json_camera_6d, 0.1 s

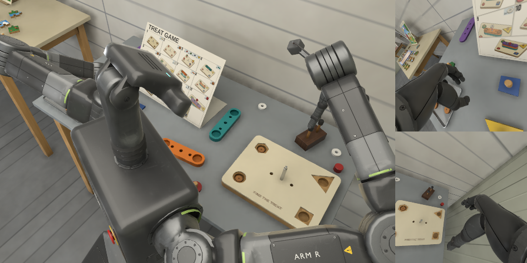R 315 -42 765, -1 65 76, 85 -39 35, 96, tips 15 -12 123, 21 106 124, 4 106 125, -13 107 122, -28 104 102. L -368 -155 1353, -1 65 76, 26 73 -63, 39, tips 15 -20 124, 23 -74 125, 6 -74 125, -10 -40 66, -21 -39 60. Base. Camera 1010, 1 -65 -76
{"right": {"position": [0.315, -0.042, 0.765], "rotation": [-0.524, -0.651, 0.549, 0.851, -0.394, 0.346], "gripper": 0.096, "thumb": [0.015, -0.012, 0.123], "index": [0.021, 0.106, 0.124], "middle": [0.004, 0.106, 0.125], "ring": [-0.013, 0.107, 0.122], "little": [-0.028, 0.104, 0.102]}, "left": {"position": [-0.368, -0.155, 1.353], "rotation": [0.965, -0.195, 0.176, 0.262, 0.731, -0.630], "gripper": 0.039, "thumb": [0.015, -0.020, 0.124], "index": [0.023, -0.074, 0.125], "middle": [0.006, -0.074, 0.125], "ring": [-0.010, -0.040, 0.066], "little": [-0.021, -0.039, 0.060]}, "base": [0.000, 0.000, 0.000]}

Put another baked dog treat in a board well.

{"right": {"position": [0.315, -0.042, 0.765], "rotation": [-0.525, -0.651, 0.548, 0.851, -0.394, 0.347], "gripper": 0.096, "thumb": [0.015, -0.012, 0.123], "index": [0.021, 0.106, 0.124], "middle": [0.004, 0.106, 0.125], "ring": [-0.013, 0.107, 0.122], "little": [-0.028, 0.104, 0.102]}, "left": {"position": [-0.423, -0.173, 1.367], "rotation": [0.912, -0.306, 0.273, 0.410, 0.692, -0.594], "gripper": 0.039, "thumb": [0.015, -0.020, 0.124], "index": [0.023, -0.074, 0.125], "middle": [0.006, -0.074, 0.125], "ring": [-0.010, -0.040, 0.066], "little": [-0.021, -0.039, 0.060]}, "base": [0.000, 0.000, 0.000]}
